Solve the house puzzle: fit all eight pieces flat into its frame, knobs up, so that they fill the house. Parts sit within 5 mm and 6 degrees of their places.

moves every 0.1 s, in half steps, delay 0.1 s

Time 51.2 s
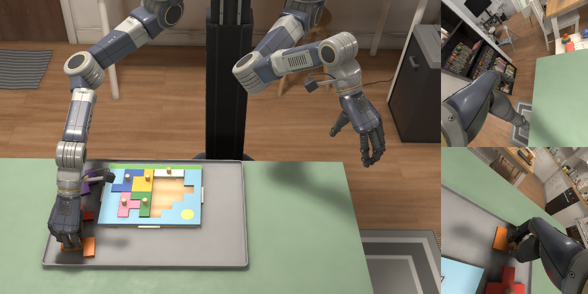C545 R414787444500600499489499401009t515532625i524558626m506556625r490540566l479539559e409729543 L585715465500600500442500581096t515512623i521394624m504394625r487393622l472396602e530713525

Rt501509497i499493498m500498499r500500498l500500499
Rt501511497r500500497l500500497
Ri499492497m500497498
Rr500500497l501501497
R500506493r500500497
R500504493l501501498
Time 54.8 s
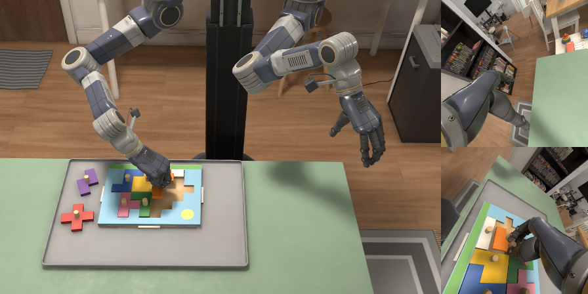C545 R463781491500600500597500474007t515534625i525558626m506554625r490542556l478542551e403736558 L585715465500600500442500581096t515512623i521394624m504394625r487393622l472396602e530713525

R501510496
R501512496
R501514496
R501514496
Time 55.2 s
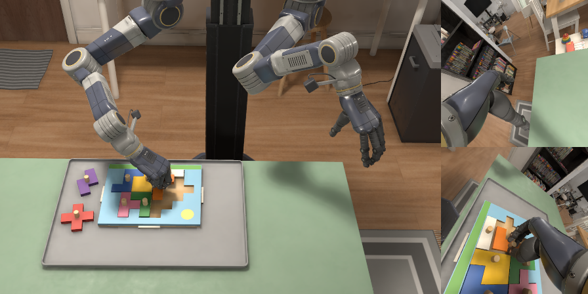C545 R464783492500600500596500474007t515534625i525558626m506554625r490542556l478542551e404736559 L585715465500600500442500581096t515512623i521394624m504394625r487393622l472396602e530713525

R499512497
R497510498
R494506501
R493504503
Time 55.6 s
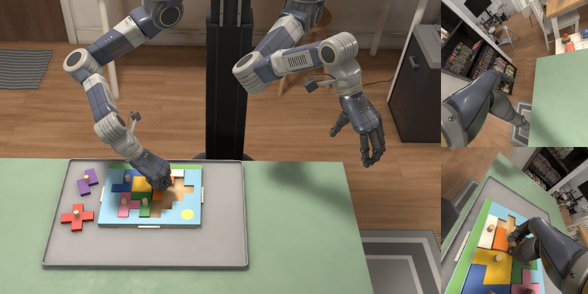C545 R463785492500600500596500474007t515534625i525558626m506554625r490542556l478542551e404737559 L585715465500600500442500581096t515512623i521394624m504394625r487393622l472396602e530713525

R497506501
R499508497
hold
hold
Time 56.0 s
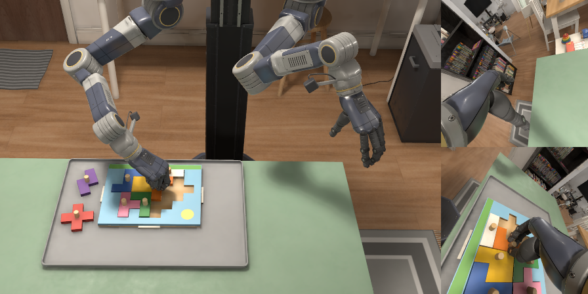C545 R462785493500600500596500474007t515534624i525558626m506555625r490542556l478542551e404738560 L585715465500600500442500581096t515512623i521394624m504394625r487393622l472396602e530713525

Rt501507498i498494498m500498499r500501499
R499502497t500502500i499498500m500499500r500501500
Rt500499500i500501500m500501500r500499500
Rt500498500i500502500m500502500r500499500
Rt500496500i500504500m500503500
R502500497t500495500i500505500m500504500
R502490497t500489500i500512499m500514500r500499502l501498502e483488527
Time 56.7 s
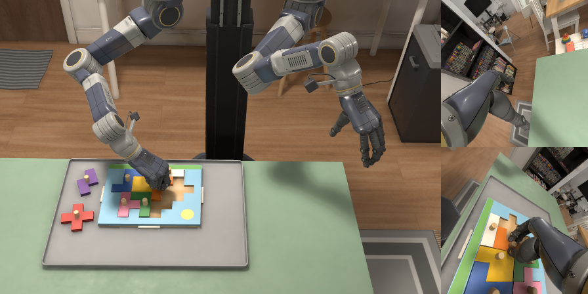C545 R462785493500600500596500474011t514532625i525560626m506558625r490542556l478542551e404738560 L585715465500600500442500581096t515512623i521394624m504394625r487393622l472396602e530713525

R499480494i499510499m500514500r500499506l500499503e479482525
R491474496t501494500m500509500r500499505l501498506
R478472497500502500500l500499503
R457484500r500500502l501498503
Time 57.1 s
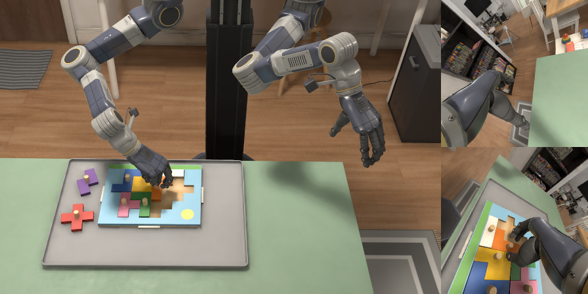C545 R461781493500600500596500474034t514522625i524571626m506571625r490540561l478540554e402735560 L585715465500600500442500581096t515512623i521394624m504394625r487393622l472396602e530713525

R436496503500504500500r500500502l500499503
R417502506500506500500e475492567
R405504507502506501500r500500502e476488570
R400504507502506501500r500500502l500500501e480490568
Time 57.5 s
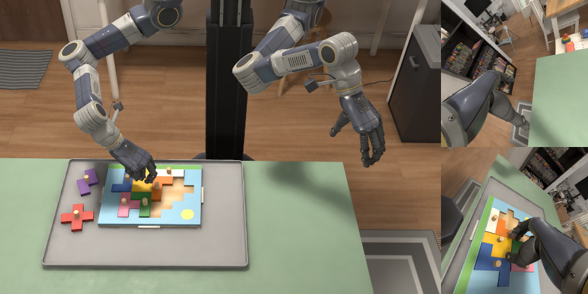C545 R448778495500600500596500471035t515522625i524572626m506571625r490540563l479539558e399734567 L585715465500600500442500581096t515512623i521394624m504394625r487393622l472396602e530713525

R400504507500506500500e483490563
R399502508500506500500r500500502e483488558
R402502508502504501500e486488551
R417504506502504501500e489490546
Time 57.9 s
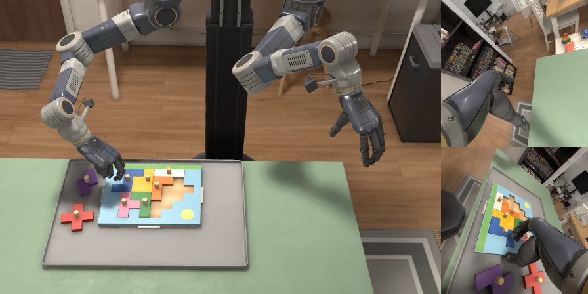C545 R425778497500600500594500466035t515522625i524572626m506571625r490540565l478539559e396731573 L585715465500600500442500581096t515512623i521394624m504394625r487393622l472396602e530713525

R436508503502504501500e492492542
R457512500
R477514499500502500500
R492512497
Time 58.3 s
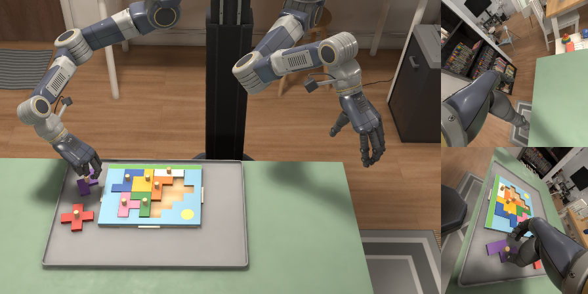C545 R410779499500600500593500464035t515522625i524572626m506571625r490540566l478539559e395730575 L585715465500600500442500581096t515512623i521394624m504394625r487393622l472396602e530713525

hold
hold
hold
R501510496t500506500i500494500m500495500
R503520495
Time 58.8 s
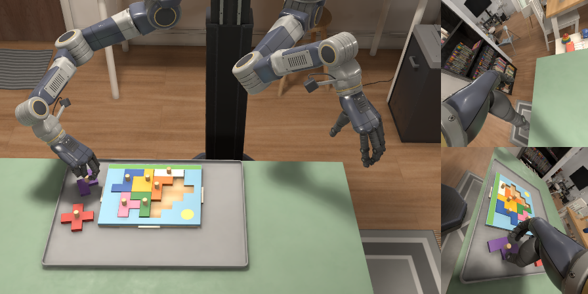C545 R410781499500600500593500463035t515522625i524572626m506571625r490540566l478539559e395730575 L585715465500600500442500581096t515512623i521394624m504394625r487393622l472396602e530713525

R503526495t500506500i500494500m500495500
R501526496t500505500i500494500m500495500
R499522497t500505500i500494500m500495500
R499520497t500505500i500494500m500495500
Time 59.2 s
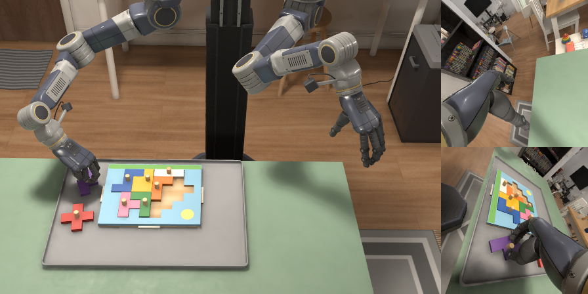C545 R410785499500600500593500463021t515529625i524564626m506565625r490540566l478539559e396733575 L585715465500600500442500581096t515512623i521394624m504394625r487393622l472396602e530713525

Rt500505500i500494500m500495500
Rt500505500i500494500m500495500
Rt500506500i500494500m500495500
Rt500503500i500493500m500495500
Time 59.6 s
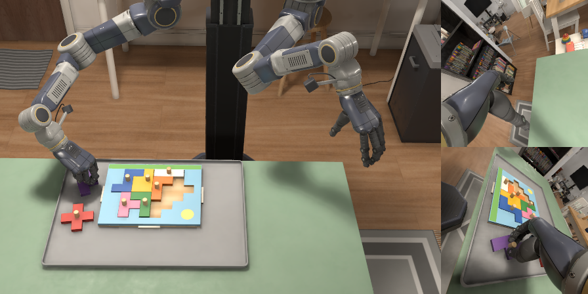C545 R410787499500600500593500463010t515533625i524557626m506559625r490540566l478539559e397733575 L585715465500600500442500581096t515512623i521394624m504394625r487393622l472396602e530713525

Rt500504499i499497499m500499500
Rt500509497i498497498m500498498r500500498l501501499
Rt501513496i498496498m500497498r500500497l501501497
Rt501512496i499495498m500496498
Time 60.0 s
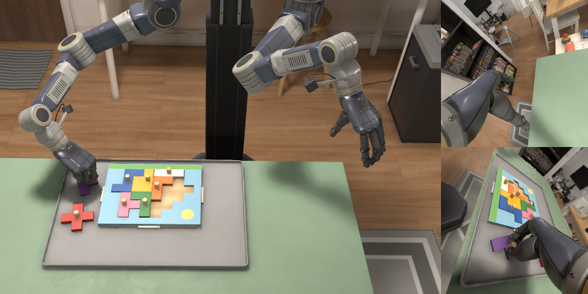C545 R410787499500600500593500463007t515534625i524555626m506557626r490540566l479539559e397733575 L585715465500600500442500581096t515512623i521394624m504394625r487393622l472396602e530713525

Rr500500497l501500497
Rt501510497r500500497
R501504496l500500498
R501494496r499500497l500500498
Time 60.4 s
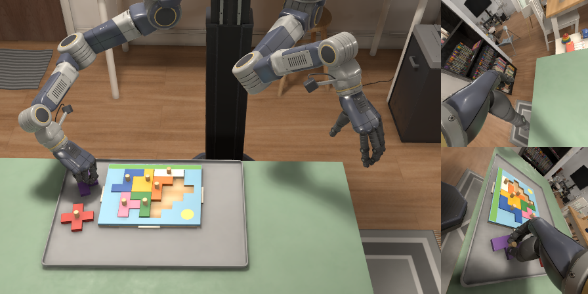C545 R410787499500600500593500463005t515535625i524554626m506557625r491540562l479539555e397733575 L585715465500600500442500581096t515512623i521394624m504394625r487393622l472396602e530713525

R501478496
R501458496m500496498r500500497l500501498e484476540
R503448495
R517460489500502500500
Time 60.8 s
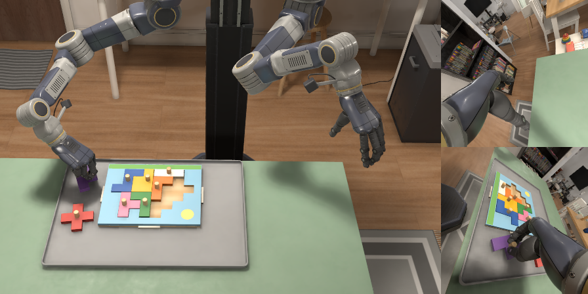C545 R410780499500600500593500463005t515535625i525554626m506557625r490540559l479540553e396731575 L585715465500600500442500581096t515512623i521394624m504394625r487393622l472396602e530713525

R534478484500506500500r500501498l500501499
R557492475500512500500
R577498466500516500500e499508523
R590502461500518500500r499502499l500501499e500506514
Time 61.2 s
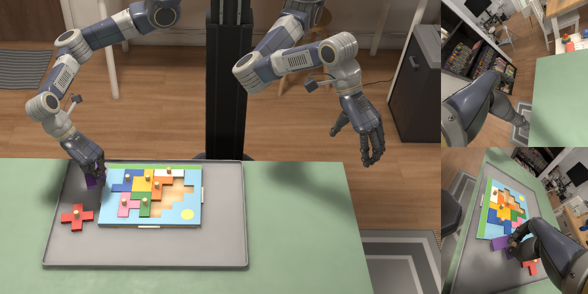C545 R420775495500600500590500457005t515535625i525554626m506557625r490541557l478541552e395730574 L585715465500600500442500581096t515512623i521394624m504394625r487393622l472396602e530713525

R596502460500518500500e502506508
R598502459500518500500e503506502
R600502460498520499500e503504495
R600502460498520499500e503502488
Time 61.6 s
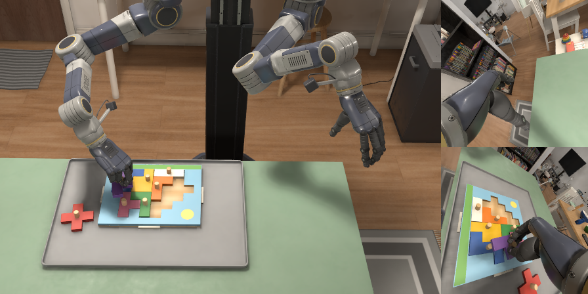C545 R441775487499600501583501445005t515535625i525554626m506557625r490542556l478542551e397731568 L585715465500600500442500581096t515512623i521394624m504394625r487393622l472396602e530713525

R597502461501518498500e506500480
R585504465501518498500e507496478
R573506469498516499500e505496484
R550514478498510499500
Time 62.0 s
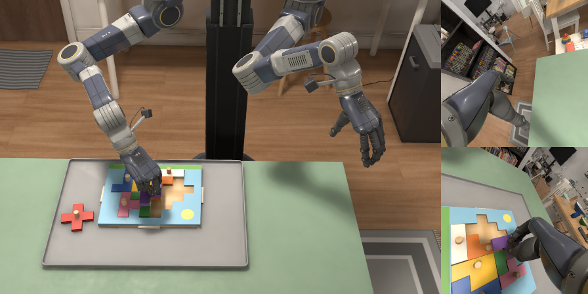C545 R461775480500600501575501434005t515535625i525554626m506557625r490543556l478542551e401731557 L585715465500600500442500581096t515512623i521394624m504394625r487393622l472396602e530713525

R529526485500504500500
R511528490
R503524495
hold
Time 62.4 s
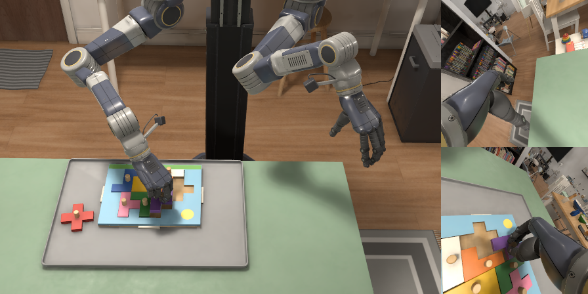C545 R467780478500600501573500431005t515535625i525554626m506557625r490543556l478542551e404733553 L585715465500600500442500581096t515512623i521394624m504394625r487393622l472396602e530713525

R501506496
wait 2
R497508493
R495512492500498500500
R499510494
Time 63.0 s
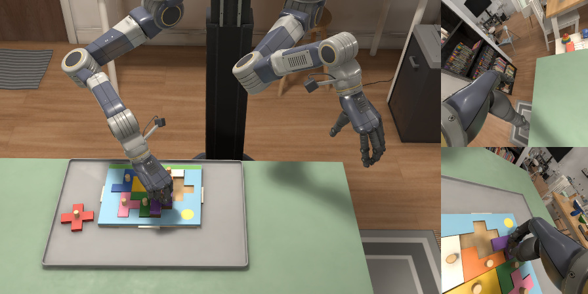C545 R467781478500600500573500431005t515535625i525554626m506557625r490543556l478542551e405734554 L585715465500600500442500581096t515512623i521394624m504394625r487393622l472396602e530713525

R501508496
R501510496
R501512496
R501514496
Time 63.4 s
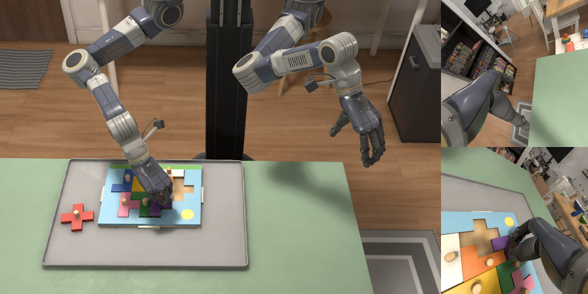C545 R467782478500600500573500432005t515535625i525554626m506557625r490543556l478542551e405734554 L585715465500600500442500581096t515512623i521394624m504394625r487393622l472396602e530713525

R501516496
R499512494
R500508493
R498506492
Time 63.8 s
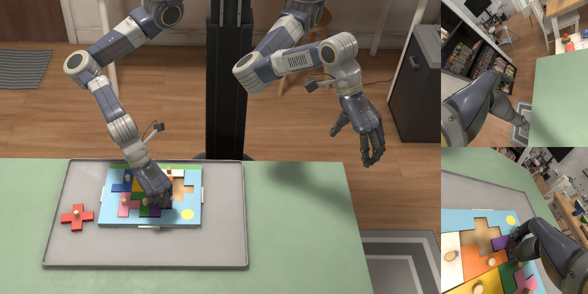C545 R466785478500600500573500432005t515535625i525554626m506557625r490543556l478542551e405736554 L585715465500600500442500581096t515512623i521394624m504394625r487393622l472396602e530713525

R497504491
R497506491
hold
R499506494
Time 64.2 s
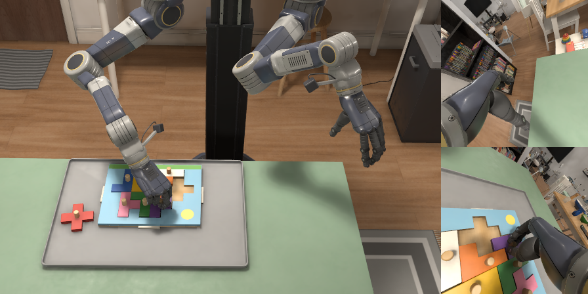C545 R466785477500600500573500432005t516536625i525555626m506557625r490543556l478542551e406736554 L585715465500600500442500581096t515512623i521394624m504394625r487393622l472396602e530713525

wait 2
Rt501505499i499497499m500498499
R499504494t500499500i500499500m500499500
Rt500498500i500502500m500501500
Rt500497500i500503500m500503500
R499504494t500497500i500504500m500504500
R499502494t500493500i500510500m500508500r500499502l500499501
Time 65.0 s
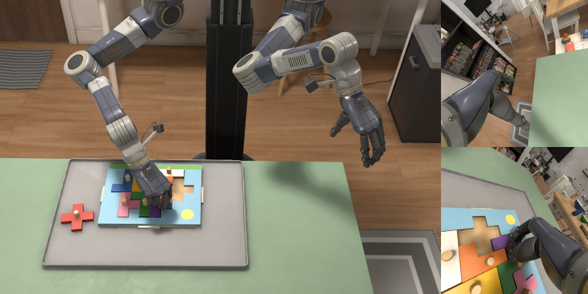C545 R466785477500600500573500432009t516533625i525556626m506559625r490543556l478542551e406736554 L585715465500600500442500581096t515512623i521394624m504394625r487393622l472396602e530713525

R501490496t500488500i500515500m500512500r501497503l501498505
R499478494t500491500i499514499m500509500r500498506l500499503
R490472493500502500500i499507500r500499504l501498505e475476524
R477472492500506500500i499501500r500500503l500499504
